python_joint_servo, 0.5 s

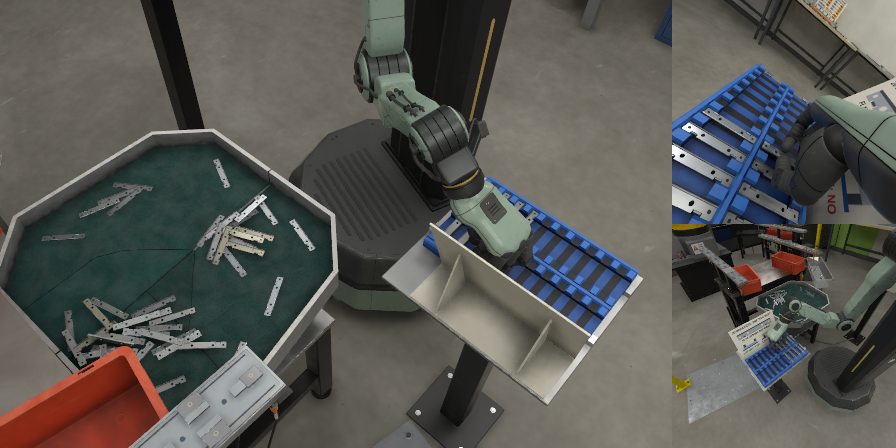R joints -75 11 112 23 -89 -28, 123 522 94, -5 2 -100, -33 94 4, 0, tips 23 42 129, 25 68 131, 8 54 76, -14 52 68. Torso joints 452. Base. Camera 620 923 1010, -26 -52 -81, -89 45 -1
arm.servo_j([-1.300, 0.189, 1.947, 0.394, -1.560, -0.481])
arm.gripper.move(0.000)
arm.move_thumb(0.023, 0.042, 0.129)
arm.move_index(0.025, 0.068, 0.131)
arm.move_middle(0.008, 0.054, 0.076)
arm.move_ring(-0.014, 0.052, 0.068)
torso.move(0.452)
base.move(0.000, 0.000, 0.000)

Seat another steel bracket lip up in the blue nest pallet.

arm.servo_j([-1.301, 0.182, 1.932, 0.394, -1.539, -0.488])
arm.gripper.move(0.001)
arm.move_thumb(0.023, 0.043, 0.128)
arm.move_index(0.025, 0.068, 0.130)
